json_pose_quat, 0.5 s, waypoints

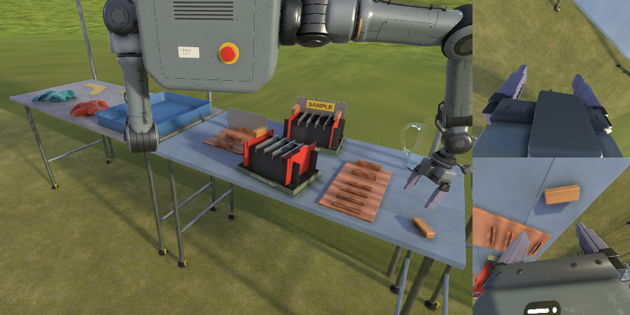R 115 -659 1014, -8 27 -96, -96 -30 0, 94. L 321 418 1043, 0 0 -100, 0 -100 0, 94. Base. Camera -778 -194 1592, 87 15 -48, 17 -98 0
{"right": {"position": [0.115, -0.659, 1.014], "rotation": [0.084, -0.797, 0.587, 0.113], "gripper": 0.094}, "left": {"position": [0.321, 0.418, 1.043], "rotation": [0.000, -1.000, 0.000, 0.000], "gripper": 0.094}, "base": [0.000, 0.000, 0.000]}

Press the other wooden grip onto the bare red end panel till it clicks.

{"right": {"position": [0.090, -0.701, 0.973], "rotation": [0.091, -0.778, 0.611, 0.119]}}
